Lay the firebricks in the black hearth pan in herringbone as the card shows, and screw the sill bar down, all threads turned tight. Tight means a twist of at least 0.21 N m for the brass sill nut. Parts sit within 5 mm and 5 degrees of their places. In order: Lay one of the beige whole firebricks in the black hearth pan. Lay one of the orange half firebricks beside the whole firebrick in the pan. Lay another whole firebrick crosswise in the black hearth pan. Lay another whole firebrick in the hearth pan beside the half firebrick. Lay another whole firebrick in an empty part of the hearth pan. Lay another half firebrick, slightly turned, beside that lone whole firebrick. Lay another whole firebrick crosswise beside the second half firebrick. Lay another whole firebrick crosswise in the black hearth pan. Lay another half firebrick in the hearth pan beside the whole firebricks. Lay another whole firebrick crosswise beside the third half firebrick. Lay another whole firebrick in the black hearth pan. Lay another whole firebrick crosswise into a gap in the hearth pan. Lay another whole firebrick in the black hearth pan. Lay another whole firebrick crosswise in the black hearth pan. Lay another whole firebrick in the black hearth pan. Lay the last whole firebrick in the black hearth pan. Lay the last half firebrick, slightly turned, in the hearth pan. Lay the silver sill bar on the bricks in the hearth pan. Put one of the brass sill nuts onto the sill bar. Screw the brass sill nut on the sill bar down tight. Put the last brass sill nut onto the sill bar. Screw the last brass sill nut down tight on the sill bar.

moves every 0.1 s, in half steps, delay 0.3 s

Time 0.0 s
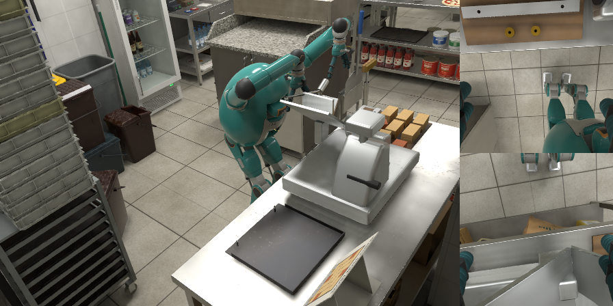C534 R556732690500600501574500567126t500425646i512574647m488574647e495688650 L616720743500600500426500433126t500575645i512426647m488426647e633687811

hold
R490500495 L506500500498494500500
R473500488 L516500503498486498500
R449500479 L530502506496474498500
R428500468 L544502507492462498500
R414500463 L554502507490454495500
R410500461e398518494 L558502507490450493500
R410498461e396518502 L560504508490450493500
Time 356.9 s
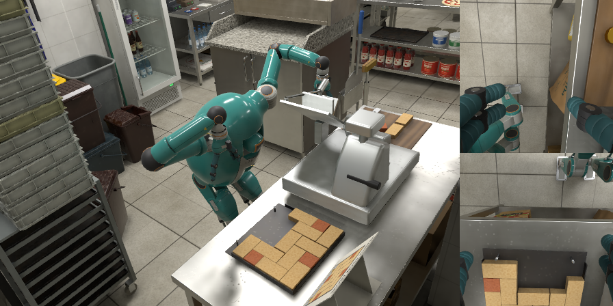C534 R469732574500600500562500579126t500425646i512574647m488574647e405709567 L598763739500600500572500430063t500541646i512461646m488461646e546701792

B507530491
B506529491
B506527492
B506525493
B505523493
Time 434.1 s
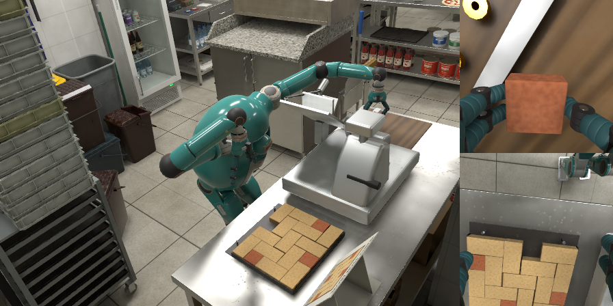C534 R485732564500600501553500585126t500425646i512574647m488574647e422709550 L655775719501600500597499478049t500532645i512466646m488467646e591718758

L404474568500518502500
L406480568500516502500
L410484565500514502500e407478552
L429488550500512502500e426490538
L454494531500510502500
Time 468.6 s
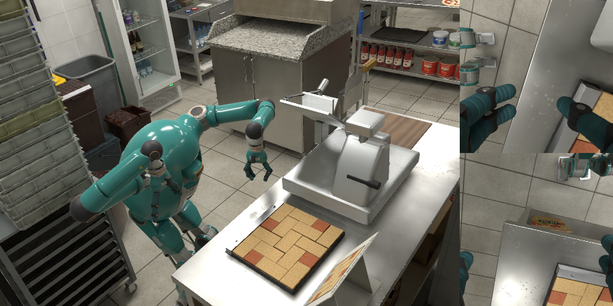C534 R415732522500600501543500590126t500425646i512574647m488574647e354709500 L501765601500600499591499459041t500530646i512471647m488472646e515720677

L533490622502478500500
L537494620502478500500e449480621
L537496620500478502500e437478616
L539500621500478500500
L541506621502480500500
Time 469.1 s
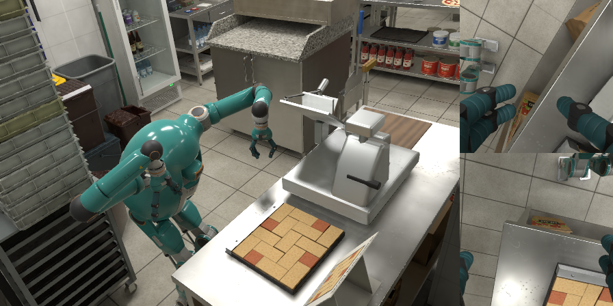C534 R415732522500600501543500590126t500425646i512574647m488574647e354709500 L510761635501600500598499480041t500530646i512471647m488472646e507717712

L543508619502480500500
L543510617500478500500
L541514613500478500500
L536514598502482500500
L528512572502488500500
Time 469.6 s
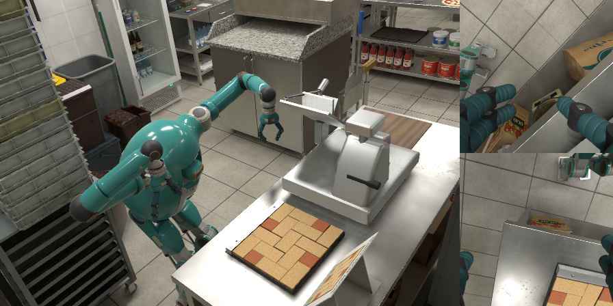C534 R415732522500600501543500590126t500425646i512574647m488574647e354709500 L521763668500600500600500500041t500530646i512471647m488472646e486712737

L519506543500492498500
L509502519
hold
hold
hold
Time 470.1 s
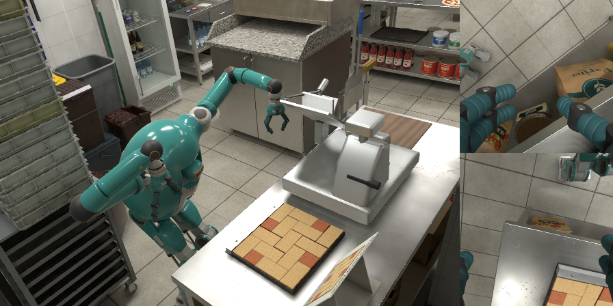C534 R415732522500600500543500590126t500425646i512574647m488574647e354709500 L529765688500600499599500513041t500530646i512471647m488472646e477709742

B505503503
B514509508
B523516513
L508506500 B532522518
B540527523
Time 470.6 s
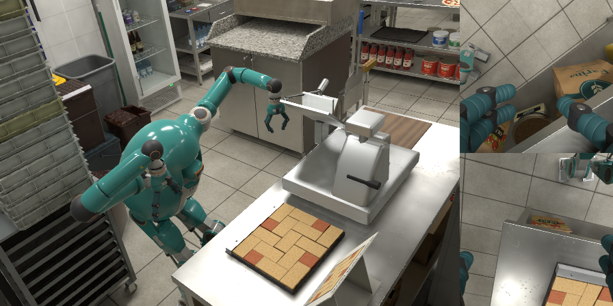C534 R418732523500600501542499591126t500425646i512574647m488574647e358709500 L530765690501600500599499514041t500530646i512471647m488472646e478709744

B546531527
B550534529
B552535530
B551535530
B549534529
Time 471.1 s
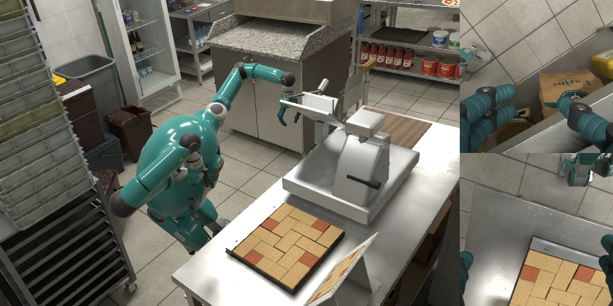C534 R456732531500600501533500594126t500425646i512574647m488574647e397709503 L552765707501600500597499523041t500530646i512471647m488472646e495709756

B545531526
B539526523
B531521519
B522515513
B512508507
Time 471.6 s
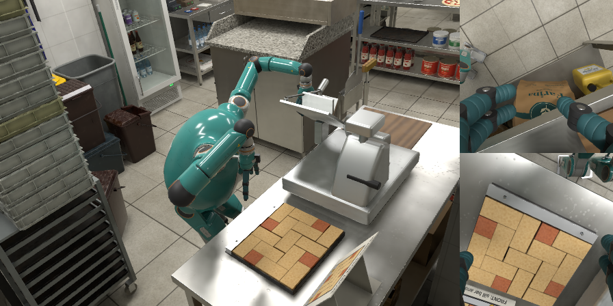C534 R498732544499600500523500597126t500425646i512574647m488574647e442709510 L575766730500600500594500533041t500530646i512471647m488472646e512709772

hold
hold
hold
hold
hold
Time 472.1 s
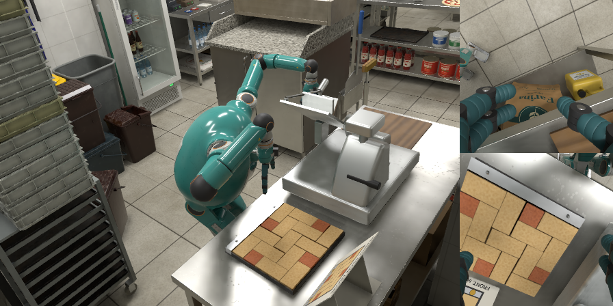C534 R507732548499600500521500598126t500425646i512574647m488574647e452709512 L579765735501600500594500535041t500530646i512471647m488472646e516709776

hold
hold
L516502501500492500500
L540504500500484500500
L568508500500472502500
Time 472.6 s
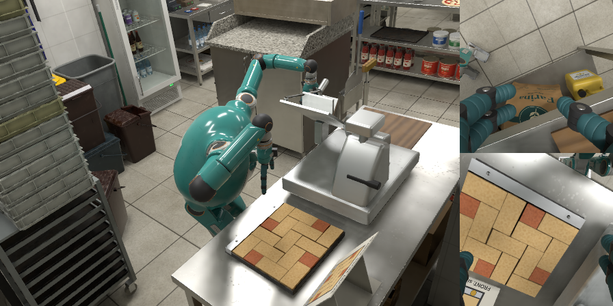C534 R507732548500600500521500598126t500425646i512574647m488574647e452709512 L579765735501600500594500535041t500530646i512471647m488472646e516709776

L588512497500460502500
L603518494500452500500
L609522491502448498500
L607528486502446500500
L605532482500446500500
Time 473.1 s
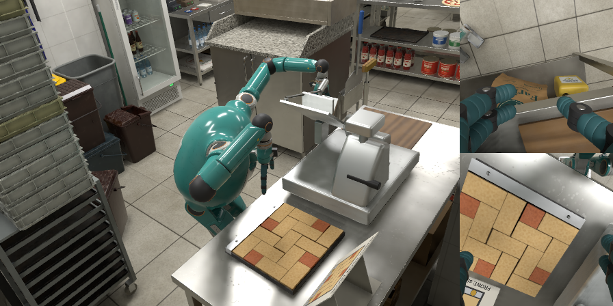C534 R507732548500600500521500598126t500425646i512574647m488574647e452709512 L599768735499600499579501562041t500530646i512471647m488472646e533717770

L600532478500448498500e574522428
L590532477502452498500e567518424
L567526480502464498500
L545520487502476498500
L522508493
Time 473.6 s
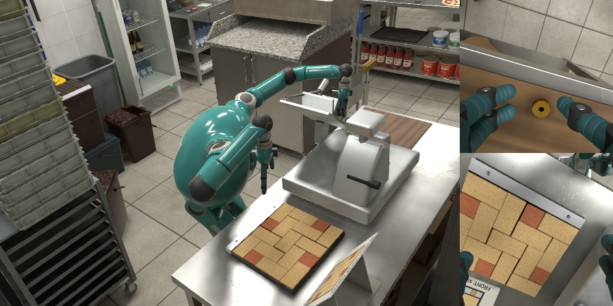C534 R507732548500600500521500598126t500425646i512574647m488574647e452709512 L626776730499600499540501592041t500530646i512471647m488472646e556726751

L506502498500496498500
hold
hold
L502514500
L502530500
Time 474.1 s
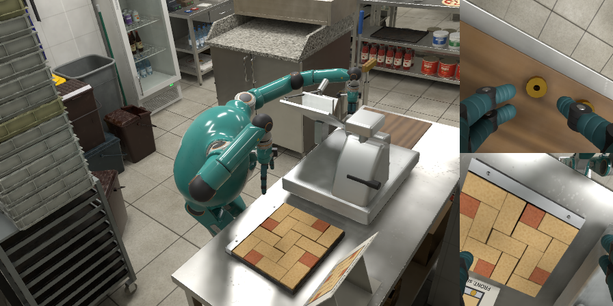C534 R507732548500600500521500598126t500425646i512574647m488574647e452709512 L632779728500600500529500596041t500530646i512471647m488472646e560728745

L502542502
L502544502
L502540500
L502532498
L500520500t500496499i500503500m500502500
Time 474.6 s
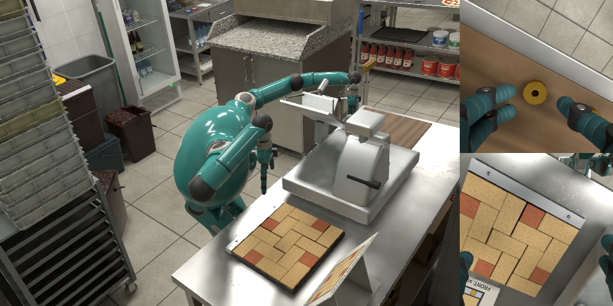C534 R507732548500600500521500598126t500425646i512574647m488574647e452709512 L633787729500600500529500596041t500530646i512471647m488472646e560731745

L500510500t500497500m500503500
Lt500489500i500511500m500511500
Lt500499500i500501500m500501500
Lt500495499i500504499m500503499
Lt500491497i500507498m500506498
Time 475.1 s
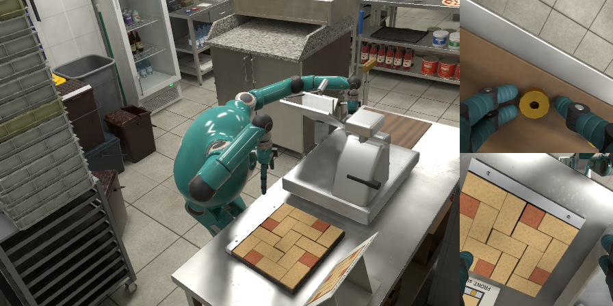C534 R507732548500600500521500598126t500425646i512574647m488574647e452709512 L633792728500600500529500596034t500526645i512475647m488475646e560733745

Lt500489497i500509498m500509498
Lm500507499
hold
L500496502t500496499i500504499m500503500
L498478502
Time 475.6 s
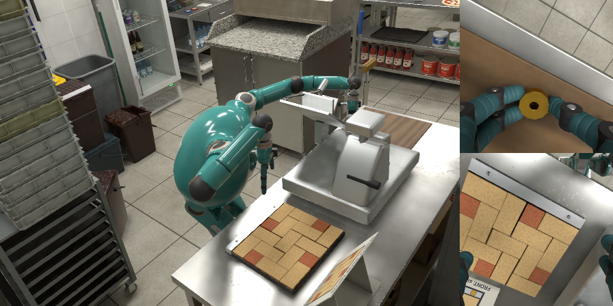C534 R507732548500600500521500598126t500425646i512574647m488574647e452709512 L633792728500600500529500596022t500519644i512480646m488481645e560733745

L494458502
L470446506500504500500
L441442512500508500500
L411446519500512500500t500494499i500506499m500505499
L389456517500514500500t500493498
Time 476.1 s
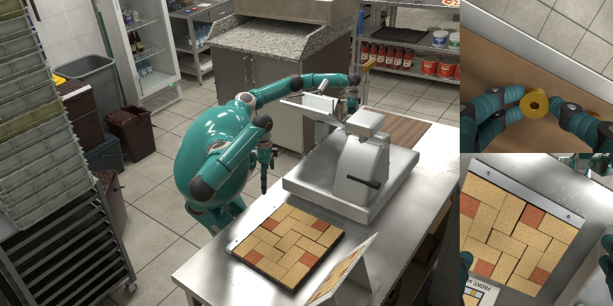C534 R507732548500600500521500598126t500425646i512574647m488574647e452709512 L630784729500600500530500595022t500520644i512480646m488481646e558730748

L379464511500516500500i500507498m500506498
L376472503500516502500t500491497i500508498m500506498
L374480494500516502500
L374486488498514502500i500507498
L377494483498514504500
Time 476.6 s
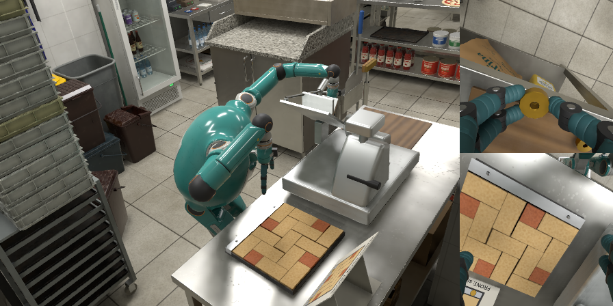C534 R507732548500600500521500598126t500425646i512574647m488574647e452709512 L601773732501600501542499591022t500519645i512481646m488481646e535719769

L385500477500514504500
L411502479500510502500
L441504484498506502500
L470504492498504502500e482498503
hold
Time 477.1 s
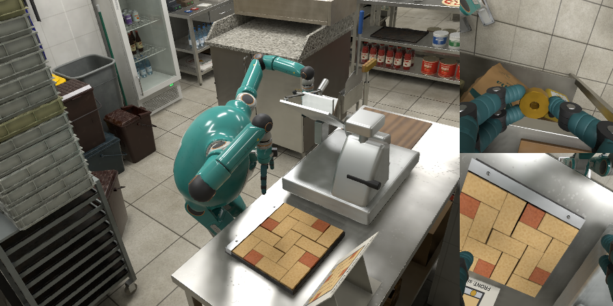C534 R507732548500600500521500598126t500425646i512574647m488574647e452709512 L570771728501600501553499585021t500519645i512481646m488481646e513707776

hold
hold
B499500500
B496497497
B491492492
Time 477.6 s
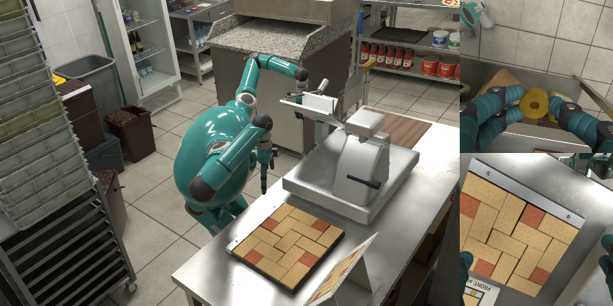C534 R507732548500600500521500598126t500425646i512574647m488574647e452709512 L566772727500600500555500584021t500519645i512481646m488481646e511707777

B485487486
L496496496 B478482480
B472477475
B467473472
B463471468
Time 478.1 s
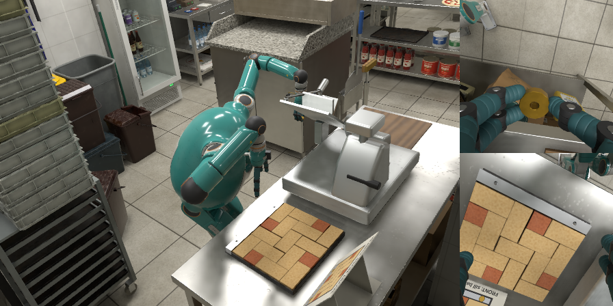C534 R496732542499600500525500597126t500425646i512574647m488574647e440709509 L562772719500600500558500581021t500519645i512481646m488481646e508707771

B460469465
B458467463
B457466463
B457466463
B458467463
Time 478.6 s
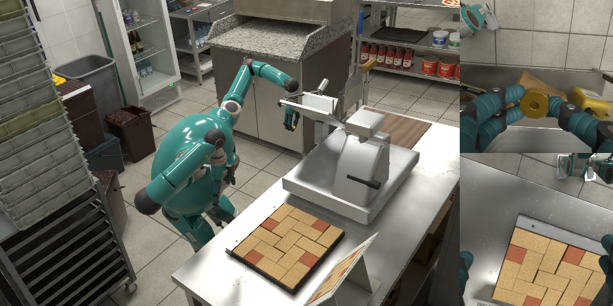C534 R458732527500600500537500593126t500425646i512574647m488574647e398709501 L546772694500600500568500574021t500519645i512481646m488481646e499707753

B460468465
B463471468
B467474472
B472478475
B478482480
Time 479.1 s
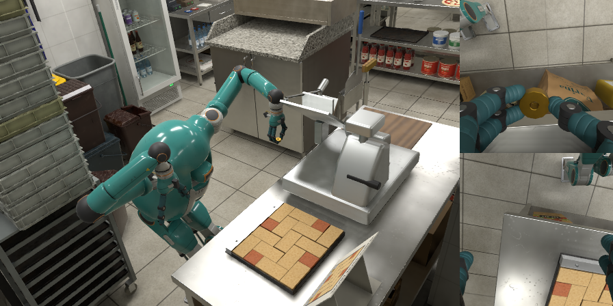C534 R414732516500600501549500587126t500425646i512574647m488574647e352709499 L524771670500600500577500564021t500519645i512481646m488481646e487707734

B484487486
B491492492
hold
hold
hold
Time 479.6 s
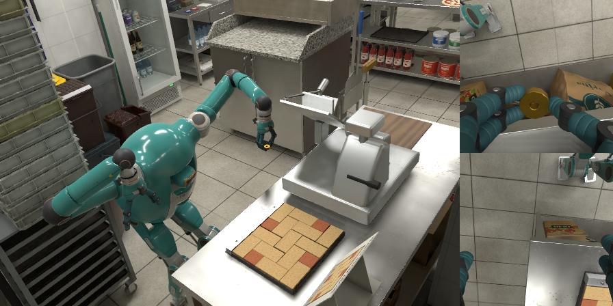C534 R392732514500600501555500584126t500425646i512574647m488574647e329709500 L512771659500600500581500558021t500519645i512481646m488481646e480707726

hold
hold
L497496480
L497494456500498500500
L493492423500496500500
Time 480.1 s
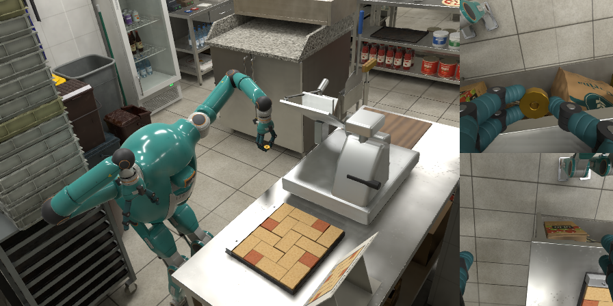C534 R393732514500600500555500584126t500425646i512574647m488574647e329709500 L513771659500600500581500558021t500519645i512481646m488481646e480707726

L488490399500494500500
L487490385500494500500
L485488381500494500500e587540391
L483490379500494500500e573530382
L481494379500494500500e559522377
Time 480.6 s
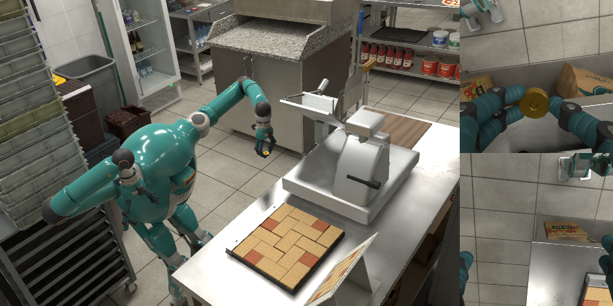C534 R393732514500600500555500584126t500425646i512574647m488574647e329709500 L510769637500600500579500561021t500519645i512481646m488481646e499716710

L479496381500494500500
L477496380500494500500
L475500380500494500500
L473502382498494500500
L471504384498494498500
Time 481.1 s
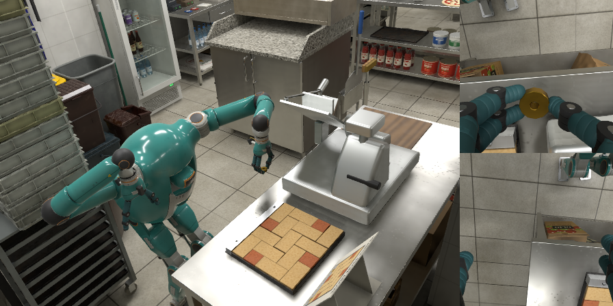C534 R393732514500600500555500584126t500425646i512574647m488574647e329709500 L505767603500600501575500566021t500519645i512481646m488481646e514723676

L469504384498492498500
L465508384498492500500
L463510384498494500500
L461514385498494500500
L457516387498492500500
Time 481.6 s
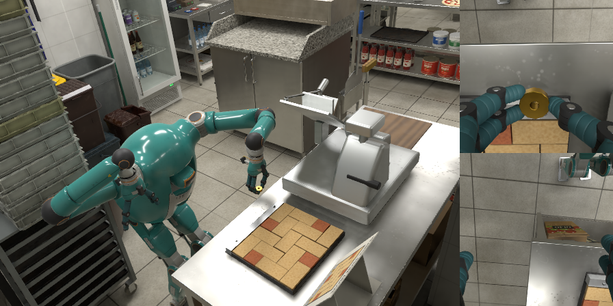C534 R393732514500600500555500584126t500425646i512574647m488574647e329709500 L497769571500600501570500571021t500519645i512481646m488481646e512724642

L455520389498492500500
L452522391498492500500
L450526397498492500500t500492498m500507498
L452526407498494498500
L462520430498496498500
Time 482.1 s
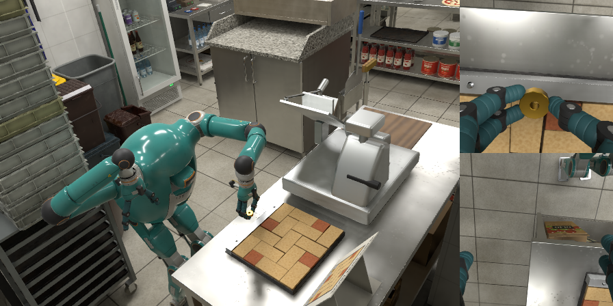C534 R393732514500600500555500584126t500425646i512574647m488574647e329709500 L485774540500600501565500576021t500519645i512481646m488481646e496725612

L475514452498496500500
L489508477
hold
L502498498
hold
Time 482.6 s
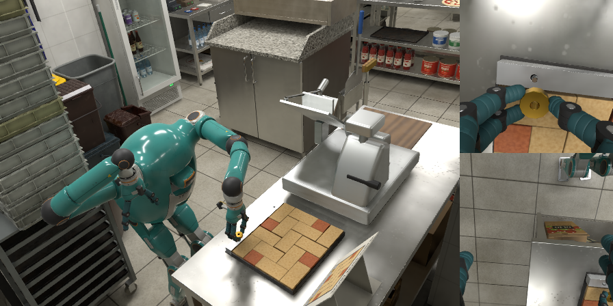C534 R393732514500600500555500584126t500425646i512574647m488574647e329709500 L475779523500600501562499579021t500519645i512481646m488481646e480726597

hold
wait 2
L502500500
hold
L502500500
hold
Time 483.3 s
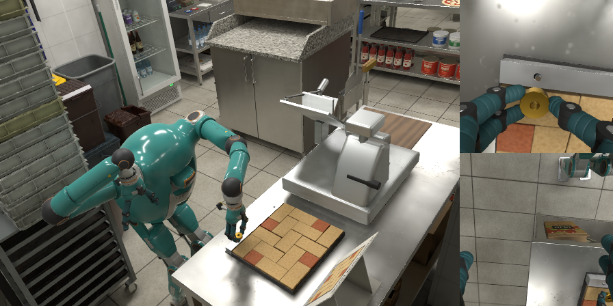C534 R393732514500600500555500584126t500425646i512574647m488574647e329709500 L476779523500600500562500579021t500519645i512481646m488481646e480726597

hold
L491508510
L483516519
L485522515
L492524508
L496520504
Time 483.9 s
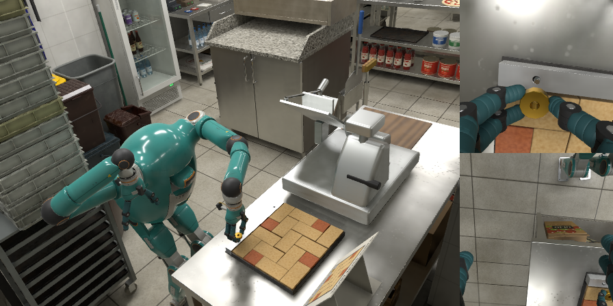C534 R393732514500600501555500584126t500425646i512574647m488574647e329709500 L474780525500600500562500579021t500519645i512481646m488481646e482728599

L500514500500508500500
L500508498500546500500
L500504498500588500500
L500504498500608500500
L500502498500612500500
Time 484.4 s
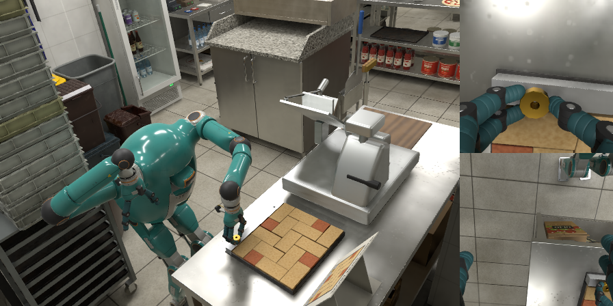C534 R393732514500600500555500584126t500425646i512574647m488574647e329709500 L473785526500600500573500569021t500519645i512481646m488482646e483730600

L500502500500612500500
L500502500500612500500
L500502500502612500500
L500502500502612500500
L500502500500610500500
